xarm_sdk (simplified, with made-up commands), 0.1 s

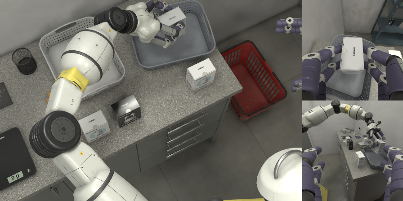R 688 -118 306, -11 98 -18, 99 13 7, 202, tips 29 -117 235, 29 116 235, -29 116 235, -29 -116 235. L 908 294 193, 35 -66 -67, -88 -48 2, 54, tips 29 39 234, 29 -41 234, -29 -41 234, -29 38 234. Camera -51 389 1778, 37 0 -93, -4 -100 -1
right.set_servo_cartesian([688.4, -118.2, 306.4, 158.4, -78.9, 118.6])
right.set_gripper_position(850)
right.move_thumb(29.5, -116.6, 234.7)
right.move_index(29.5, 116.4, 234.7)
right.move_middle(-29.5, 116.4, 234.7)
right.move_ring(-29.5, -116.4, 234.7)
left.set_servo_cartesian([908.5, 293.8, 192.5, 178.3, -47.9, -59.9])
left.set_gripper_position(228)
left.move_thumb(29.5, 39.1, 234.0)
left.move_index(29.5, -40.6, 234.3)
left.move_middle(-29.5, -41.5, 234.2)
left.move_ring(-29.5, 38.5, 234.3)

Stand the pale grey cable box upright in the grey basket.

right.set_servo_cartesian([688.1, -117.7, 307.0, 158.0, -78.9, 118.9])
left.set_servo_cartesian([921.8, 295.6, 137.8, 179.6, -48.4, -58.2])
left.set_gripper_position(166)
left.move_thumb(29.5, 32.0, 231.9)
left.move_index(29.5, -29.7, 231.2)
left.move_middle(-29.5, -31.6, 231.8)
left.move_ring(-29.5, 28.4, 231.4)
